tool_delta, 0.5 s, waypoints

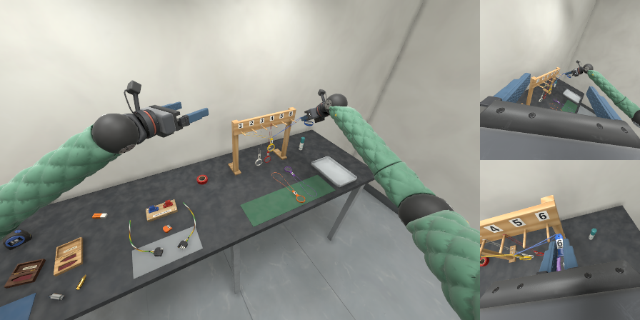R 344 472 937, -31 65 69, 91 -1 42, 13. L -146 241 537, 62 7 78, 79 -11 -61, 110. Camera 808, 0 63 78, 100 0 0

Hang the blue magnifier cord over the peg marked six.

R509500512500500500494 L500500500500500500500
